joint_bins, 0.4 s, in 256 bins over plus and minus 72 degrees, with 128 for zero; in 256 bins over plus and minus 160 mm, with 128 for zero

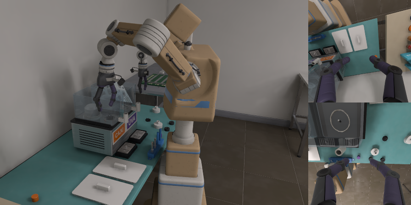R joints 128 52 -125 137 -71 13 -84, 277 -319 330, -1 1 -100, -27 -96 0, 52, tips 0 -35 146, 0 34 147. L joints 151 45 -129 115 -76 36 37, 347 329 474, 8 -4 -100, 42 91 0, 48, tips 0 33 146, 0 -32 146. Torso joints 590. Base. Camera 77 1253 868, 7 -93 -37, -100 -9 3

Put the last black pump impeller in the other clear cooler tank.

114 154 115 118 128 104 94 106 128 128 128 128 128 128 128 128 128 128 128 128 128 99 128 128 128 128 128 128 128 128 128 128
